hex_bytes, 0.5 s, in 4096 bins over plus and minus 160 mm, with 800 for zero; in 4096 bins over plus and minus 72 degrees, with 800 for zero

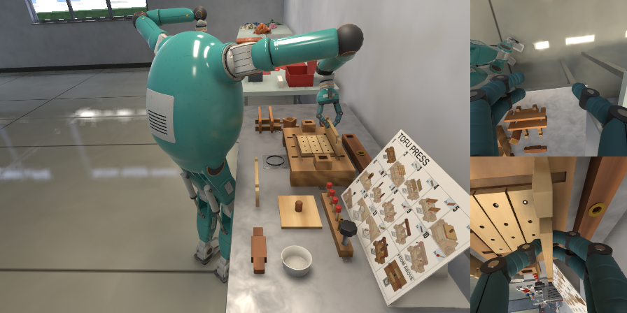R 376 522 1121, 6 87 -48, 99 -9 -4, 6, tips 0 -13 145, 12 10 146, -12 10 146. L -184 351 1636, 0 100 0, 23 0 97, 60, tips 0 39 146, 12 -38 147, -12 -38 147. Base. Camera 1418, -2 51 86, 100 5 0

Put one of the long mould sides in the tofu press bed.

84D7D788E7C77FB81FFFF80080080080080080080080080080080080080080080084F800800800800800800800800800800800800
